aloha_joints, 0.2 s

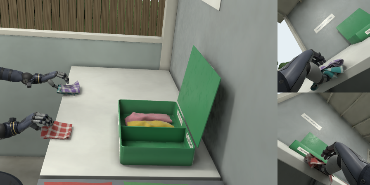R joints -1 41 -64 95 -99 -79 128, 428 -218 37, 94 -9 -34, 34 -3 94, 23, tips 15 26 124, 21 65 125, 4 62 125, -13 65 122, -28 68 109. L joints -21 16 -1 102 10 13 5, 491 263 42, 82 -8 -57, -57 6 -82, 42, tips 15 -16 125, 21 -73 126, 4 -72 125, -13 -72 122, -27 -75 109. Torso joints 746. Base. Camera 515 -1658 832, 20 90 -39, 98 -19 8
[-0.374, 0.282, -0.020, 1.772, 0.167, 0.224, 0.088, 0.43, 0.015, -0.016, 0.125, 0.021, -0.073, 0.126, 0.004, -0.072, 0.125, -0.013, -0.072, 0.122, -0.027, -0.075, 0.109, -0.013, 0.717, -1.118, 1.660, -1.729, -1.380, 2.236, 0.24, 0.015, 0.026, 0.124, 0.021, 0.065, 0.125, 0.004, 0.062, 0.125, -0.013, 0.065, 0.122, -0.028, 0.068, 0.109, 0.746, 0.000, 0.000, 0.000]

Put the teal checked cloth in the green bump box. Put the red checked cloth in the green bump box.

[-0.374, 0.295, -0.015, 1.835, 0.174, 0.058, 0.093, 0.34, 0.015, -0.021, 0.125, 0.021, -0.067, 0.126, 0.004, -0.067, 0.125, -0.013, -0.067, 0.122, -0.027, -0.071, 0.109, -0.023, 0.735, -1.109, 1.704, -1.676, -1.341, 2.200, 0.14, 0.015, 0.030, 0.124, 0.021, 0.060, 0.125, 0.004, 0.057, 0.126, -0.013, 0.059, 0.122, -0.028, 0.063, 0.109, 0.746, 0.000, 0.000, 0.000]
